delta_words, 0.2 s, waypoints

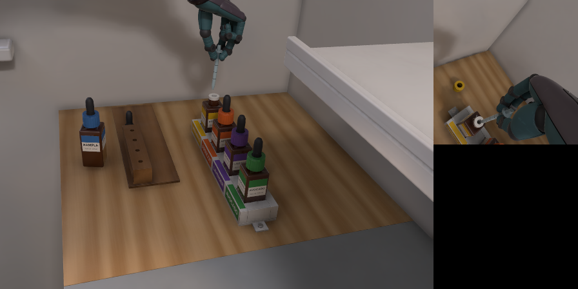R 22 325 866, 3 100 -4, 77 0 64, 1, tips 15 39 124, 23 56 125, 6 54 125, -10 42 61, -22 40 55. Base. Camera 534, 4 53 85, 100 -7 0

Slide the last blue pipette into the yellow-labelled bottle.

R left 1 down 7 near 2 tipaway 1 tipright 4 close 1t500502499i500499500m500499499r500500500l500500500 B500500500
